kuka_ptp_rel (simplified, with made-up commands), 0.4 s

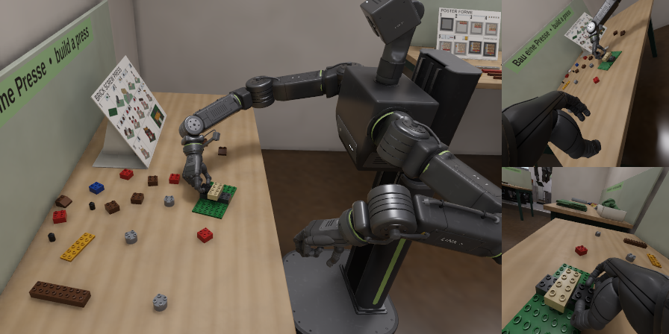R joints 74 18 -90 57 126 -60 -38, 543 15 37, -43 18 -89, 34 94 3, 16, tips 15 19 91, 14 58 92, 5 38 53, -8 36 47, -18 35 43. L joints 101 118 -88 122 111 -71 -32, 311 440 202, 0 0 -100, -82 57 0, 40, tips 12 -13 104, 20 -65 105, 6 -65 105, -9 -34 56, -18 -33 50. Torso joints 615. Base. Camera 520 915 737, -10 -82 -56, -99 7 8

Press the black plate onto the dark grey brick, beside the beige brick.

R: PTP_REL {A1 -0.45, A2 -0.04, A3 0.02, A4 0.05, A5 -0.49, A6 0.34, A7 -0.76}
R: GRIP(1.0)
L: GRIP(39.8)
